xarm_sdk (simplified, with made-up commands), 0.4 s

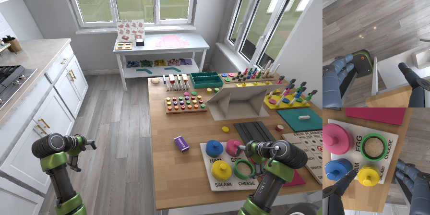R 401 -414 1007, 0 1 -100, -96 -29 0, 90, tips 0 -54 145, 12 53 146, -12 53 146. L 474 344 999, 1 1 -100, 90 -43 0, 103, tips 0 60 145, 12 -60 146, -12 -59 146. Base. Camera 114 -11 1691, 70 -3 -71, -5 -100 0
right.set_servo_cartesian([400.9, -414.4, 1007.0, -179.9, 0.4, -73.3])
right.set_gripper_position(606)
right.move_thumb(0.0, -53.8, 145.2)
right.move_index(11.5, 53.3, 146.4)
right.move_middle(-11.5, 53.0, 146.3)
left.set_servo_cartesian([474.4, 344.1, 999.0, 179.9, -0.4, 64.6])
left.set_gripper_position(692)
left.move_thumb(0.0, 60.3, 145.3)
left.move_index(11.5, -59.9, 146.5)
left.move_middle(-11.5, -59.2, 146.2)
base.move(0.0, 0.0, 0.0)

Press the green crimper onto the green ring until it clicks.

right.set_servo_cartesian([400.6, -410.4, 1008.6, -180.0, 0.2, -73.2])
right.set_gripper_position(603)
right.move_thumb(0.0, -53.5, 145.2)
right.move_index(11.5, 52.9, 146.4)
right.move_middle(-11.5, 52.6, 146.3)
left.set_servo_cartesian([474.2, 348.0, 997.8, 179.8, -0.2, 64.6])
left.set_gripper_position(690)
left.move_thumb(0.0, 60.1, 145.3)
left.move_index(11.5, -59.8, 146.4)
left.move_middle(-11.5, -58.9, 146.2)
base.move(2.3, 38.0, -8.1)
